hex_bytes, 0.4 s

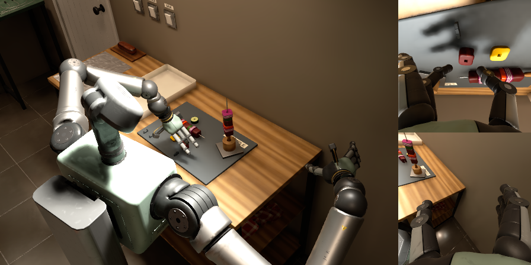R 330 931 881, 8 42 91, 94 -33 6, 126, tips 0 -75 145, 23 74 147, 0 74 147, -23 74 147. L -180 1176 1298, 32 94 15, -49 3 87, 47, tips 0 33 145, 23 -98 133, 0 -31 146, -23 -101 130. Base. Camera 1249, -6 66 75, 100 9 0

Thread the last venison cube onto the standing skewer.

8008008008008008000008008008008008008008008008008008008008798079578008008009F5800800800800800800800800800800800800800800800
